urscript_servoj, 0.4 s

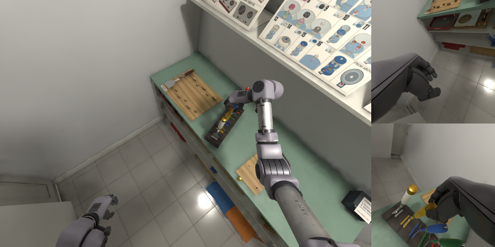R joints 35 15 76 47 -93 -57, 599 -296 330, -1 0 -100, 49 87 0, 17, tips 15 29 124, 22 60 125, 5 62 125, -12 43 56, -28 40 51. L joints -50 28 132 10 -55 20, 195 337 214, -21 0 -98, -98 4 21, 26, tips 15 -26 124, 22 -68 126, 5 -68 126, -11 -40 66, -27 -38 59. Torso joints 761. Base. Camera 222 -7 993, 44 -5 -90, -11 -99 0
servoj([0.6142, 0.2688, 1.3302, 0.8131, -1.6307, -0.9872]) # right
rq_move(211) # right
set_thumb([0.015, 0.029, 0.124]) # right
set_index([0.022, 0.060, 0.125]) # right
set_middle([0.005, 0.062, 0.125]) # right
set_ring([-0.012, 0.043, 0.056]) # right
set_little([-0.028, 0.040, 0.051]) # right
servoj([-0.8702, 0.4931, 2.3034, 0.1817, -0.9649, 0.3478]) # left
rq_move(185) # left
set_thumb([0.015, -0.026, 0.124]) # left
set_index([0.022, -0.068, 0.126]) # left
set_middle([0.005, -0.068, 0.126]) # left
set_ring([-0.011, -0.040, 0.066]) # left
set_little([-0.027, -0.038, 0.059]) # left
set_torso([0.761])
set_base([0.000, 0.000, 0.0000])

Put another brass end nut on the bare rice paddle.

servoj([0.6028, 0.2735, 1.3334, 0.8259, -1.6152, -0.9938]) # right
rq_move(251) # right
set_thumb([0.016, 0.041, 0.121]) # right
set_index([0.021, 0.053, 0.123]) # right
set_middle([0.005, 0.057, 0.123]) # right
set_little([-0.027, 0.040, 0.051]) # right
rq_move(184) # left
set_index([0.023, -0.068, 0.126]) # left
set_ring([-0.012, -0.040, 0.065]) # left
